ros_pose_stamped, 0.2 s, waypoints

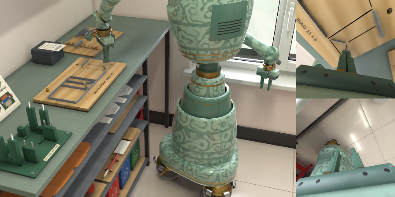R 3 -377 549, 1 1 -100, -87 -50 -1, 30. L 98 498 855, 1 -2 -100, 100 8 1, 1. Base. Camera -1539 921 1652, 80 -31 -52, -37 -93 -2
right_pose: {position: {x: 0.0028, y: -0.3771, z: 0.5490}, orientation: {x: -0.866, y: 0.500, z: 0.000, w: 0.007}}
right_gripper: {position: 0.0301}
left_pose: {position: {x: 0.0975, y: 0.4980, z: 0.8554}, orientation: {x: 0.677, y: 0.736, z: -0.004, w: 0.012}}
left_gripper: {position: 0.0009}
base: {forward: 0.0000, left: 0.0000, turn_left: 0.000}

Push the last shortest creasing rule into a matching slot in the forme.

right_pose: {position: {x: 0.0029, y: -0.3771, z: 0.5489}, orientation: {x: -0.866, y: 0.500, z: 0.000, w: 0.007}}
left_pose: {position: {x: 0.0974, y: 0.4976, z: 0.8531}, orientation: {x: 0.677, y: 0.736, z: -0.004, w: 0.012}}
left_gripper: {position: 0.0000}
base: {forward: 0.0000, left: -0.0001, turn_left: 0.000}
